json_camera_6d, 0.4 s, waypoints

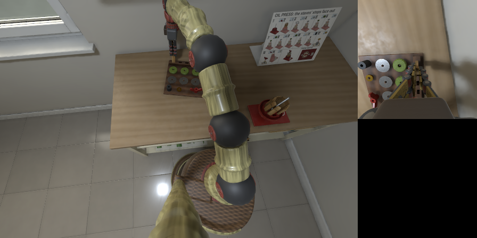R -35 -430 881, -1 35 94, 11 -93 35, 6. Base. Camera 778, 0 -36 -93
{"arm": {"position": [-0.035, -0.430, 0.881], "rotation": [-0.994, -0.106, 0.028, 0.109, -0.929, 0.353], "gripper": 0.006}, "base": [0.000, 0.000, 0.000]}

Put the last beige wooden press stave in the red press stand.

{"arm": {"position": [-0.033, -0.437, 0.850], "rotation": [-0.994, -0.106, 0.028, 0.109, -0.930, 0.352], "gripper": 0.000}, "base": [0.000, 0.001, 0.000]}
